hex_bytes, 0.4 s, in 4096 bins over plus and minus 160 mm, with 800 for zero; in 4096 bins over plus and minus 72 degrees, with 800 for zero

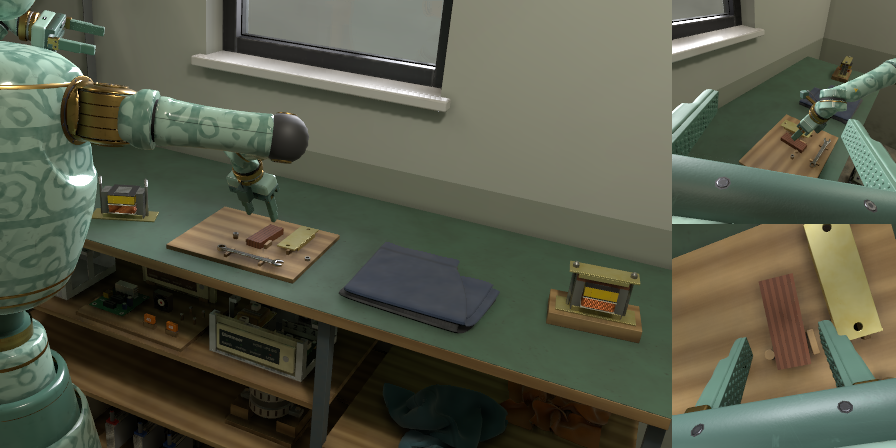R -130 722 1616, 21 91 36, 87 -1 -48, 60. L -515 343 1648, 97 18 13, 11 15 -98, 110. Base. Camera 815, 3 42 91, 100 -7 0

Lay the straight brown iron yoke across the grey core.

79B8039CD8057FE7F57EB800800800800800800000800800800
